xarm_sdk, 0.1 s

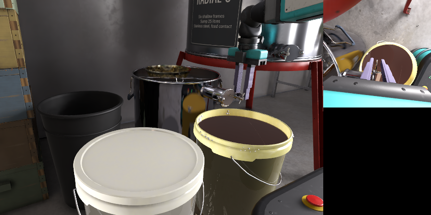R 583 -113 397, 0 0 -100, -99 -10 0, 28. Camera 20 543 632, 82 -47 -33, -49 -87 1
arm.set_servo_cartesian([583.0, -113.3, 397.5, 180.0, 0.1, -84.1])
arm.set_gripper_position(186)

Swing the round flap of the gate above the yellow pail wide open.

arm.set_servo_cartesian([582.6, -113.3, 396.3, 180.0, 0.1, -84.1])
arm.set_gripper_position(0)
